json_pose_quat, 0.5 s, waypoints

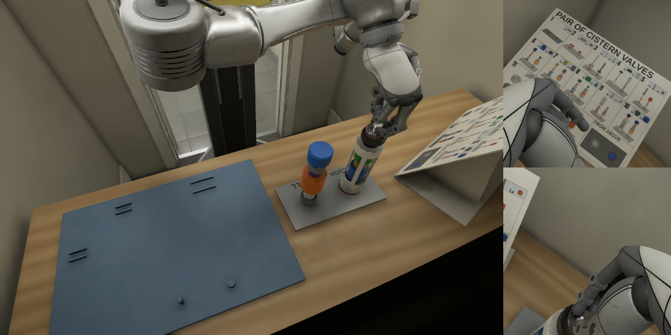R 559 169 234, -1 0 -100, 100 0 -1, 8, tips 16 36 134, 26 55 135, 7 65 135, -11 46 60. L 388 374 165, 78 -48 -41, -52 -85 0, 36, tips 13 -15 134, 16 -87 136, 7 -47 80, -11 -44 71. Base. Camera 845 -191 600, -59 18 -79, 33 94 -3
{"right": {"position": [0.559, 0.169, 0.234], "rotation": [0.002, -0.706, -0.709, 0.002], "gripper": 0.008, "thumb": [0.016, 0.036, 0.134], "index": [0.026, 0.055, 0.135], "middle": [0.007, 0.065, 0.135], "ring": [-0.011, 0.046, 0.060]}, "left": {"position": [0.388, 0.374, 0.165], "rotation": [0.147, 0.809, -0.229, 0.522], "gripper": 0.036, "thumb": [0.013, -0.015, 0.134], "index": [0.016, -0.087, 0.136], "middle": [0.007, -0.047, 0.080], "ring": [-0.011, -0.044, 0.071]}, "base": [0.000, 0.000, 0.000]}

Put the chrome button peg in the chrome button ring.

{"right": {"position": [0.559, 0.170, 0.235], "rotation": [-0.001, -0.704, -0.711, 0.002], "gripper": 0.011, "thumb": [0.016, 0.034, 0.134], "index": [0.026, 0.057, 0.135], "middle": [0.007, 0.067, 0.135]}, "left": {"rotation": [0.147, 0.809, -0.229, 0.521], "thumb": [0.012, -0.015, 0.134], "index": [0.016, -0.087, 0.135]}, "base": [0.000, 0.001, -0.001]}
